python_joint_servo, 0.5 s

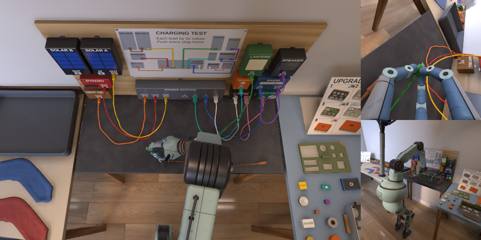R joints 5 45 111 -103 -57 80, 432 163 831, 4 81 -59, 88 25 40, 9, tips 0 -16 146, 4 3 142, -14 9 146. Torso joints 263. Base. Camera 178 31 1877, 35 2 -94, 9 -100 1
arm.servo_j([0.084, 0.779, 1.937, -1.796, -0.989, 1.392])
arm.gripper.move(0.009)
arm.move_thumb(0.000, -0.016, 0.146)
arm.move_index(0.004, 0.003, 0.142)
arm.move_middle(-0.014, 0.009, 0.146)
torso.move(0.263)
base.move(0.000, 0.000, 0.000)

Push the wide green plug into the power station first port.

arm.servo_j([0.113, 0.667, 2.121, -1.406, -0.909, 1.306])
arm.gripper.move(0.000)
arm.move_thumb(0.000, -0.010, 0.144)
arm.move_index(0.006, 0.004, 0.143)
arm.move_middle(-0.009, 0.000, 0.143)
